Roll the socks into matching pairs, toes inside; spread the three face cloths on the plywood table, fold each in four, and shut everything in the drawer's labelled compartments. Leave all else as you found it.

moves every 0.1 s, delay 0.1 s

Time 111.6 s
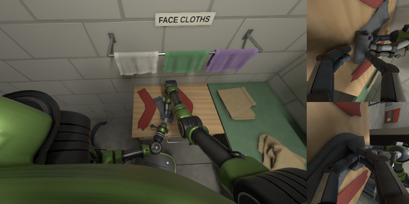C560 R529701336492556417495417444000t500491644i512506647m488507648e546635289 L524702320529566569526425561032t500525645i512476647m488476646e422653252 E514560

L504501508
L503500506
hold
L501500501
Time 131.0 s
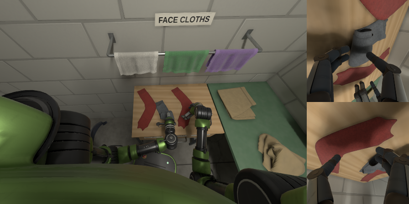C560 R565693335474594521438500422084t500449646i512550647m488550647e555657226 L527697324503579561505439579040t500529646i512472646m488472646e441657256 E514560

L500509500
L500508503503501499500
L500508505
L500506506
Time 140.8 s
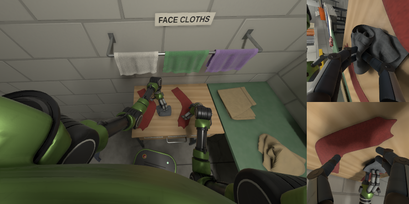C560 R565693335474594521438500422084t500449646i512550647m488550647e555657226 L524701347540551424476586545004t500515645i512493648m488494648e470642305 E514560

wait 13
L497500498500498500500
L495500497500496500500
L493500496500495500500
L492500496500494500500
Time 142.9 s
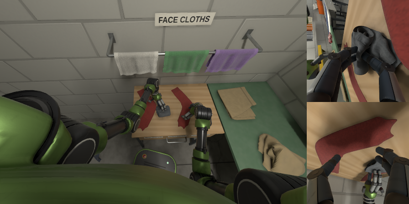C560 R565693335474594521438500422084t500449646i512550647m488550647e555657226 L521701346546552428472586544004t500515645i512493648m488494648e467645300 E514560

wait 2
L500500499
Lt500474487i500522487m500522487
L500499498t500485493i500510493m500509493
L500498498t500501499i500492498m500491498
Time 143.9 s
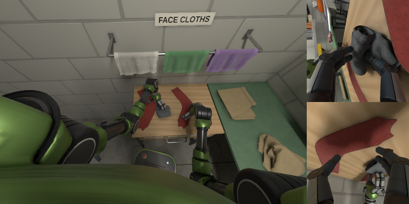C560 R565693335474594521438500422084t500449646i512550647m488550647e555657226 L520701346547552428471586543024t500521645i512480647m488480647e466646299 E514560

L499493502i500499500m500499500
L498492505t500499500i500502500
L496490509501501500500t500489498i500507499m500506499
L494489510t500498499i500501500m500500501
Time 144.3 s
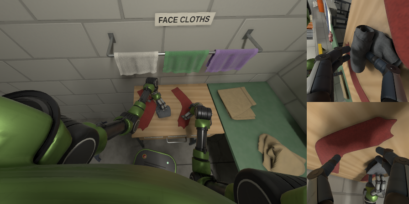C560 R565693335474594521438500422084t500449646i512550647m488550647e555657226 L520698347547552428471586543035t500528646i512475646m488475646e466646299 E514560

L492491510501501501500t500493498i500506499m500506499
L492493507t500503501i500498501m500499501
hold
L497497501
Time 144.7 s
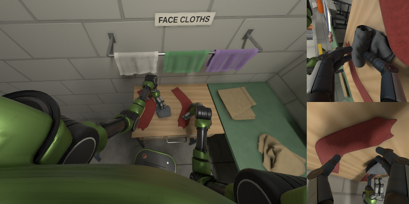C560 R565693335474594521438500422084t500449646i512550647m488550647e555657226 L518696350546553428471585544026t500522644i512479646m488478646e466644301 E514560

hold
hold
hold
L492500497507501500500t500503500i500497500m500497500
L483499496514502500500t500511500i500489500m500488500
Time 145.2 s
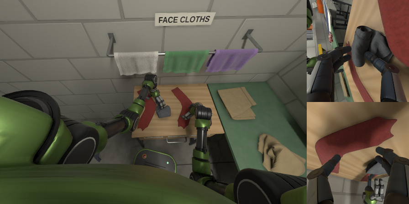C560 R565693335474594521438500422084t500449646i512550647m488550647e555657226 L517695350546553429471585544031t500525645i512476647m488476647e466644302 E514560

L472499493518502500500t500519500i500481500m500481500
R499499498 L465499491520502500500t500521500i500479500m500479500
L463499490520501499500
L466499491520501499500
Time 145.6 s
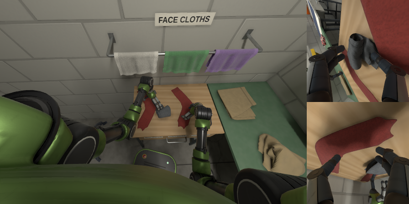C560 R565693335473594521438500422084t500449646i512550647m488550647e555657226 L508696349544566440473574561069t500544646i512458647m488458647e461650292 E514560

L470499492520499499500
L474499492520497499500
L476499492520496498500
L478498492520496497500
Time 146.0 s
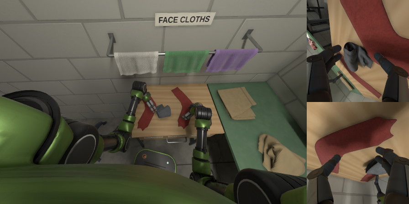C560 R565693335473594521438500422084t500449646i512550647m488550647e555657226 L498696347547578458472558577079t500549646i512453647m488453647e454655277 E514560

L479498492520495497500
L479498493520495497500
L480498493520495497500
L481497493521495497500
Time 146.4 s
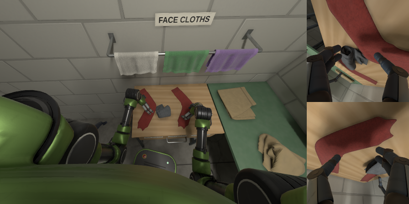C560 R565693335474594521438500422084t500449646i512550647m488550647e555657226 L491695346551583479470540586079t500549646i512453647m488453647e450657261 E514560

L483497493521495497500
L485497493521495498500
L487497493520495498500
L488497494520495497500
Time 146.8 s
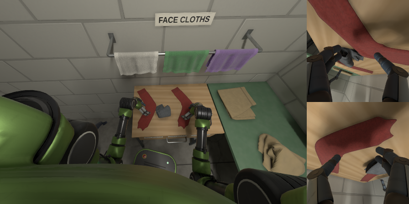C560 R565693335474594521438500422084t500449646i512550647m488550647e555657226 L486695344555584502466520592079t500549646i512453647m488453647e446656245 E514560

L490496494519495497500
L492497495518496497500
L495497496515496498500
L496498497511497498500
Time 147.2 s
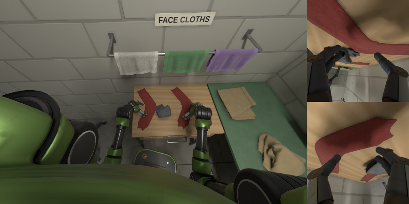C560 R565693335474594521438500422084t500449646i512550647m488550647e555657226 L483694344557580521462503592079t500549646i512453647m488453647e445653231 E514560

L498499498507498499500
hold
hold
L500499499
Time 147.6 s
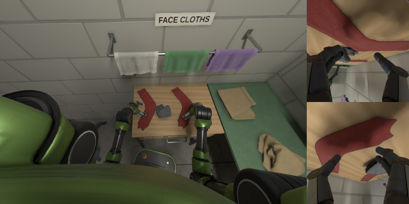C560 R565693335474594521438500422084t500449646i512550647m488550647e555657226 L482693343557576530459494591079t500549646i512453647m488453647e444651225 E514560

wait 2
R494499493501498498500t500507500i500492500m500492500
R488499486503496495500t500510500i500488500m500488500
R480500478505494492500t500510500m500488500
R475500473507493490500t500511499i500488500m500488500
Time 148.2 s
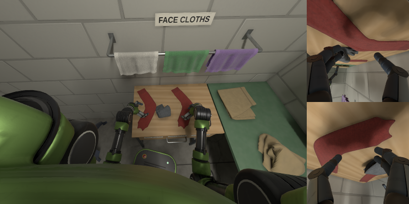C560 R564693334475594522439502421074t500453646i512545647m488545647e555657224 L482693343557576530459494591079t500549646i512453647m488453647e444651225 E514560

R471500472508492488500t500511499i500494500m500495500
R471499473509491487500t500505500i500495500m500495500
R471500476509490487500t500505500i500495500m500496500
R472500479509490488500t500505499i500494499m500494499
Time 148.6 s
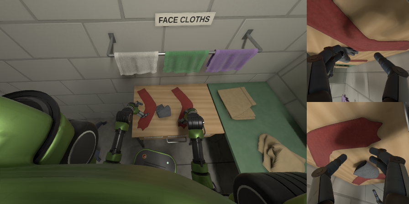C560 R555693326486595528447517417053t500465645i512535647m488535647e556655210 L482693343557576530459494591079t500549646i512453647m488453647e444651225 E514560

R472500484509490488500t500503500i500497500m500497500
R473500488509491488500t500507499i500495499m500495499
R474500493510491490500t500499500i500501500m500500501
R475501496511491491500i500501500m500501500
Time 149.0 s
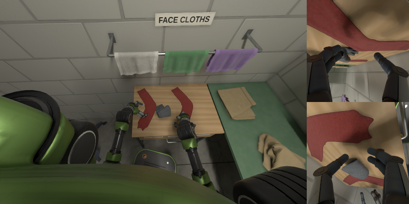C560 R546693320496593537461532414044t500469645i512530646m488530646e563652202 L482693343557576530459494591079t500549646i512453647m488453647e444651225 E514560

R474502501512490493500
R474503503513490493500m500501500
R474504506514490494500
R474505508514490494500
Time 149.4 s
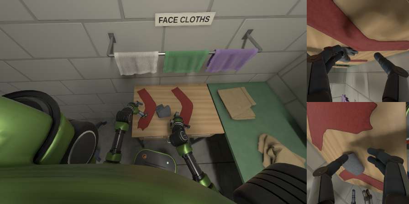C560 R538693320501588548474547416046t500468645i512531646m488531646e569651201 L482693343557576530459494591079t500549646i512453647m488453647e444651225 E514560

R475506510514490495500
R477506511513490495500
R480507511513490494500
R483507511513490494500
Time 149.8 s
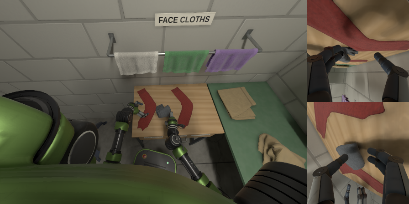C560 R530695324501580560485560421046t500468645i512531646m488531646e572652204 L482693343557576530459494591079t500549646i512453647m488453647e444651225 E514560

R487507511513491495500
R490507511510492496500
R493507510507495497500
R495507510
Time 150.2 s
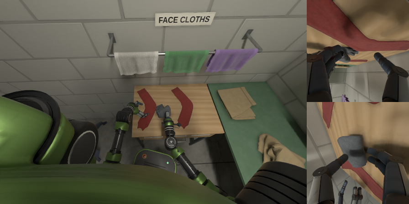C560 R525697328499569572499572431046t500468645i512531646m488531647e572653206 L482693343557576530459494591079t500549646i512453647m488453647e444651225 E514560

R497507509
R498506508
R499505507
R499504505
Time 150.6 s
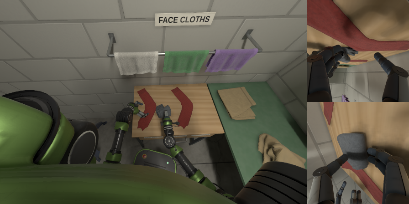C560 R523700331498567574501574433046t500468645i512531646m488531647e570654208 L482693343557576530459494591079t500549646i512453647m488453647e444651225 E514560

hold
hold
R500500500
hold
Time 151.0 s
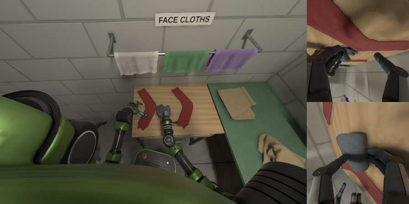C560 R523701333498567574501574433046t500468645i512531646m488531647e569654209 L482693343557576530459494591079t500549646i512453647m488453647e444651225 E514560

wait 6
R500501500500499500500t500504500i500495500m500495500
R500502501
R500503502m500495500
R500503502t500504500i500495500m500495500
R500503501t500504500i500496500m500495500
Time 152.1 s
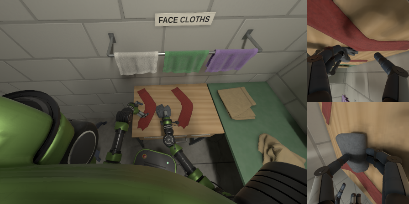C560 R523701333497567574502574433039t500471645i512527646m488527646e568654210 L482693343557576530459494591079t500549646i512453647m488453647e444651225 E514560

R500503501i500495500m500495500
R500503501t500504500i500495500m500495500
Rt500504500m500495500
R501502501i500496500m500495500
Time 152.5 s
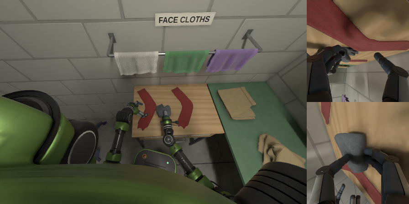C560 R523703334497567574502574433029t500475645i512522646m488522646e568654210 L482693343557576530459494591079t500549646i512453647m488453647e444651225 E514560

R500502502t500504500i500496500m500495500
R500503502t500504500i500495500m500495500
R500503502m500495500
R500503501t500504500i500495500m500495500
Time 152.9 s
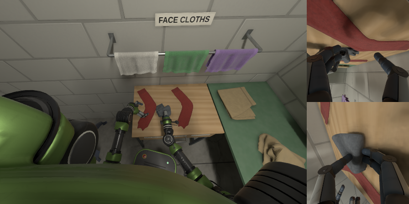C560 R523704335497567574502574433021t500479645i512517646m488516647e567654211 L482693343557576530459494591079t500549646i512453647m488453647e444651225 E514560

R500503501t500504500i500495500m500495500
R500503502t500504500m500495500
Rt500505500i500495500m500494500
Rt500505500i500495500m500494500
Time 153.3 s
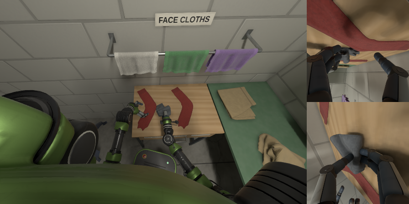C560 R523704335497567574502574433014t500481646i512513647m488512647e567655211 L482693343557576530459494591079t500549646i512453647m488453647e444651225 E514560

R500501501t500506499i500495500m500494499
Rt500501499i500494500m500493499
Ri500493499m500492499
Ri500493499
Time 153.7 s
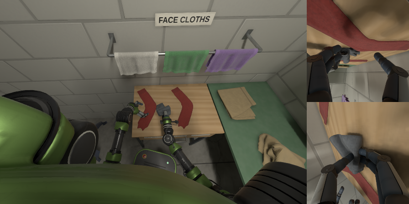C560 R523705336497567574502574433010t500482646i512509648m488509648e566655212 L482693343557576530459494591079t500549646i512453647m488453647e444651225 E514560

Ri500492499m500493499
Rt500509497i500494497m500493497
Rt500520492i500487493m500486492
Rt500529486i500480488m500479488
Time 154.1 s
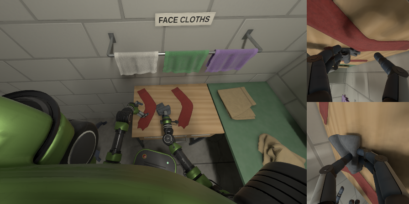C560 R523705336497567574502574433009t500479646i512505648m488505648e566655212 L482693343557576530459494591079t500549646i512453647m488453647e444651225 E514560

Rt500531485i500478488m500478487
Ri500479488
hold
R500499499499500500500
R500497497497501500500
R501495494494502500500
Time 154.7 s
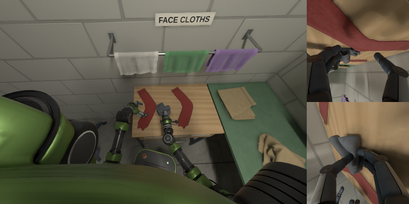C560 R523705336497567574502574433005t500482645i512504647m488504647e566655212 L482693343557576530459494591079t500549646i512453647m488453647e444651225 E514560

R502491491491503500500
R503487489488504499500
R504484488486504499500
R505482488485504500500
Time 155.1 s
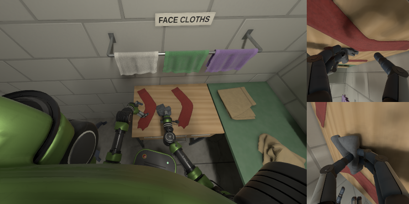C560 R524702333500573568500568427005t500482645i512504647m488504647e567654211 L482693343557576530459494591079t500549646i512453647m488453647e444651225 E514560

R506481489484504500500t500528486
R507479491484505501500
R507474493484506501500
R508470494483507501500
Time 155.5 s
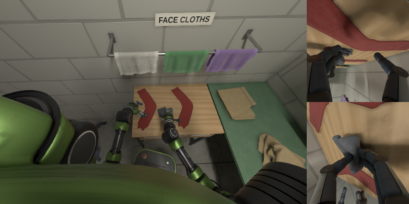C560 R526696329503585552494552415005t500483645i512504647m488505647e567654211 L482693343557576530459494591079t500549646i512453647m488453647e444651225 E514560

R510467495483507502500
R512466495483508502500
R514468496483508502500
R516472496483508502500
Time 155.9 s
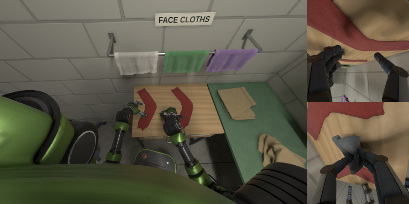C560 R530685327504594534486535407004t500483645i512505647m488505647e563656215 L482693343557576530459494591079t500549646i512453647m488453647e444651225 E514560

R519478496483509503500
R523484496483509504500
R528488496484510505500
R533490496484511506500
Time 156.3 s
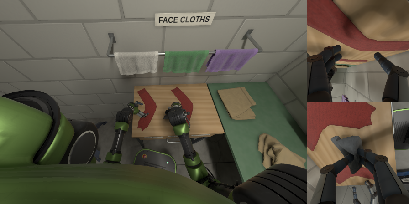C560 R535679326503598518476518404004t500484644i512505647m488505647e558657224 L482693343557576530459494591079t500549646i512453647m488453647e444651225 E514560

R539491495484511506500
R543492496484511507500
R547493496484511507500
R549494497483511507500
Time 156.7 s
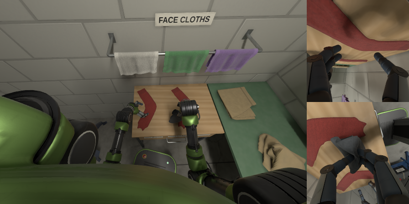C560 R549676324495600497463495407004t500484644i512505647m488505648e555657231 L482693343557576530459494591079t500549646i512453647m488453647e444651225 E514560

R550495497483511506500
R550496498483511506500
R549497499484511506500
R548498500484511506500
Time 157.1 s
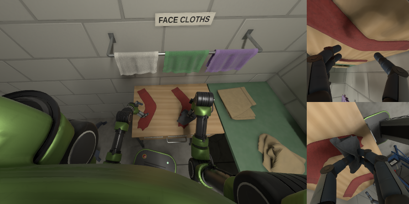C560 R563674323487597481454477414003t500485644i512505647m488505648e557656242 L482693343557576530459494591079t500549646i512453647m488453647e444651225 E514560

R547499501486511507500
R546501501487511508500
R548504502488510509500
R549507503489510510500
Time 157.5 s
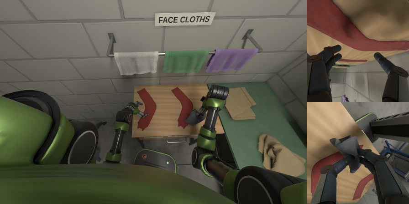C560 R581674323473590466446457428003t500485644i512505647m488505648e562654253 L482693343557576530459494591079t500549646i512453647m488453647e444651225 E514560

R551510504489510510500
R550512504489510510500
R548513504489510510500
R544514504489510510500
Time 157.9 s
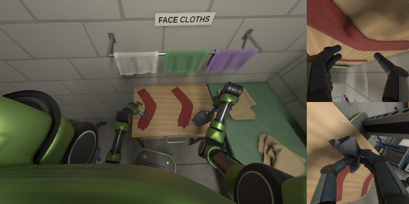C560 R595677324460582459445443439003t500486644i512505647m488505648e572650262 L482693343557576530459494591079t500549646i512453647m488453647e443651225 E514560

R539516504490510510500
R532516504490510509500
R523516503490509509500t500524488
R515516502491507508500
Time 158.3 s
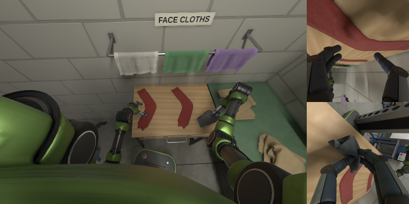C560 R610683325444569455447428455002t500486643i512505647m488505648e582643270 L482693343557576530459494591079t500549646i512453647m488453647e443651225 E514560

R509518502493505507500
R505520502495502506500
R503521502496501506500
R502521501496500505500
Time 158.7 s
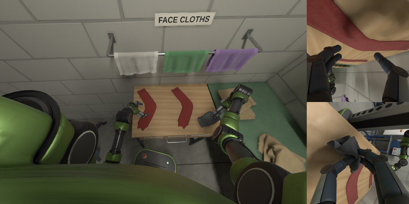C560 R613688326436561453451421464002t500486643i512505647m488506648e589638276 L482693343557576530459494591079t500549646i512453647m488453647e443651225 E514560

R501519500496500504500
R499517499497500503500
R497515498
R495513496499500501500
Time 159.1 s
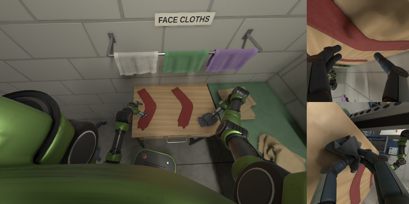C560 R613696326433554450456416468002t500486643i512505647m488506648e592633280 L482693343557576530459494591079t500549646i512453647m488453647e443651225 E514560

R494511495
R493509495
R494507495
R495505496
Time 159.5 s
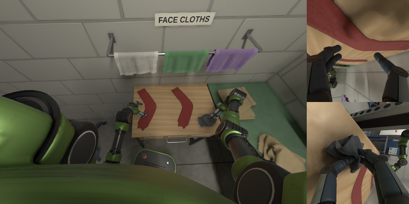C560 R612699325432554450457416468002t500487643i512505647m488506648e592633280 L482693343557576530459494591079t500549646i512453647m488453647e443651225 E514560

R496503497
hold
hold
hold
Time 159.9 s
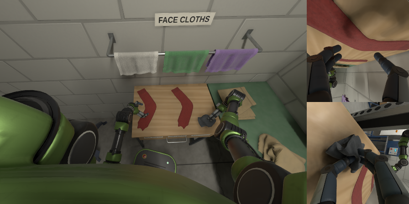C560 R611701324432554450457416468002t500487643i512506647m488506648e591634279 L482693343557576530459494591079t500549646i512453647m488453647e443651225 E514560

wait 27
R500496499500500501500
R502491501
R504485503
R506480505499501501500
R508478506
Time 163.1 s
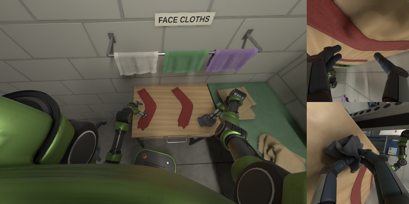C560 R611698325432553450457415468002t500487643i512506647m488506648e592634279 L482693343557576530459494591079t500549646i512453647m488453647e443651225 E514560

R510479507499500501500
R511480508499500501500
R512481509499500502500
R512483509499500502500
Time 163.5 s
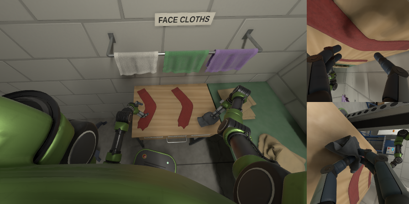C560 R615692327431552449458415469002t500487643i512506647m488506648e595630282 L482693343557576530459494591079t500549646i512453647m488453647e443651225 E514560

R512485509
R510488507499500501500
R508490505
hold
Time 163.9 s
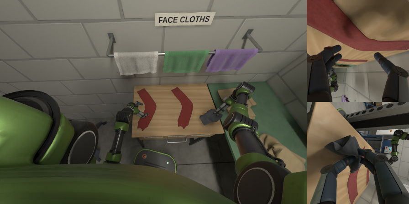C560 R618687330430550449460414470002t500487643i512506647m488506648e599623287 L482693343557576530459494591079t500549646i512453647m488453647e443651225 E514560

R502497501
hold
hold
hold
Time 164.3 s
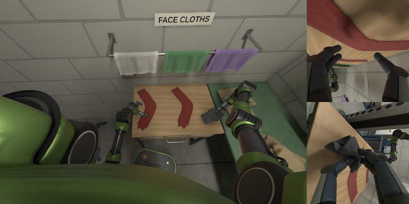C560 R620686331430550449460413470002t500487643i512506647m488506648e601620289 L482693343557576530459494591079t500549646i512453647m488453647e443651225 E514560

hold
hold
hold
R498498499
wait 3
R499494499502500497500
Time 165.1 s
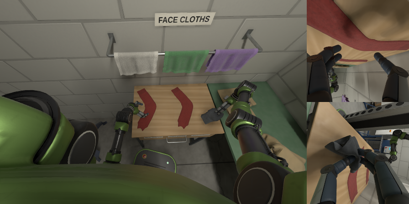C560 R620686331430550449460413470002t500487643i512506647m488506648e601620288 L482693343557576530459494591079t500549646i512453647m488453647e443651225 E514560

R499489499504500494500
R498483498507500490500
R497480498509500487500
R497480497511500486500
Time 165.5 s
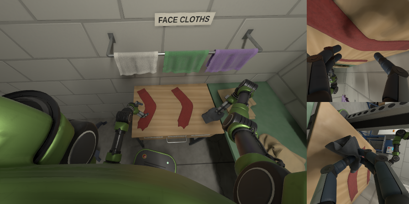C560 R620683332433556451455417467002t500487643i512506647m488506648e597626285 L482693343557576530459494591079t500549646i512453647m488453647e443651224 E514560

R497482498512500485500
R498485498512500485500
R498488498511500484500
R498491498511500484500
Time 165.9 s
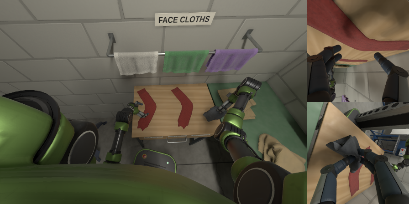C560 R620678331445573459442431457002t500486643i512505647m488506648e590636277 L482693343557576530459494591079t500549646i512453647m488453647e443651225 E514560

R497494497511500485500
R494498495510500487500
R490502493508500490500
R486506489506500492500
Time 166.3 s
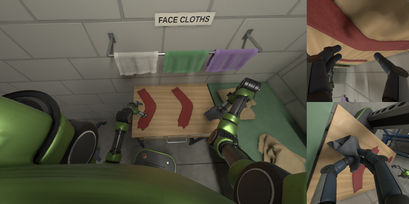C560 R620676331457584468432446450002t500486643i512505647m488506648e584643271 L482693343557576530459494591079t500549646i512453647m488453647e443651225 E514560

R483509486505500493500
R481511485504500495500
R481512485
R481513486
